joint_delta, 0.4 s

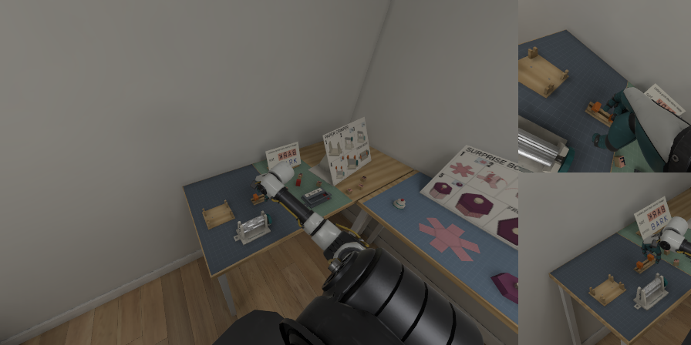R joints 8 38 97 29 -68 17, 485 -450 119, 0 1 -100, 98 -21 0, 32, tips 15 14 124, 15 79 125, 6 44 74, -10 40 66, -22 40 59. Torso joints 420. Base. Head -41 39. Camera 58 -62 731, 58 -50 -64, -65 -76 0

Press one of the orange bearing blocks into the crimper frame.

R649495250551568337488t500505500i500494500m500500500r500500500l501499500 B500500500 E501500
